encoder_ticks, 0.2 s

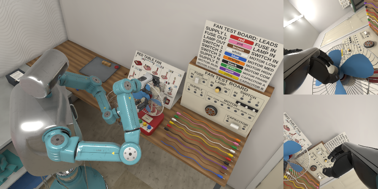R joints 88 27 -46 113 41 -90 32, 548 -87 470, 53 1 -85, 76 45 47, 34, tips 15 23 125, 21 71 125, 4 71 126. L joints 59 14 -90 101 -55 -86 30, 544 23 264, 86 50 0, -43 73 -53, 38, tips 16 -20 124, 21 -73 125, 4 -73 125. Torso joints 348. Base. Camera 173 -850 1281, 27 65 -71, 93 -36 2
3044,2356,1520,3333,2514,1026,2410,34,15,23,125,21,71,125,4,71,126,2715,2206,1022,3199,1417,1065,2384,38,16,-20,124,21,-73,125,4,-73,125,348,0,0,2048

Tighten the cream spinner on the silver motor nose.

3044,2356,1520,3333,2514,1026,2410,34,15,23,125,21,71,125,4,71,126,2668,2142,1035,3062,1243,996,2666,38,15,-20,124,21,-73,125,4,-73,125,348,0,0,2048
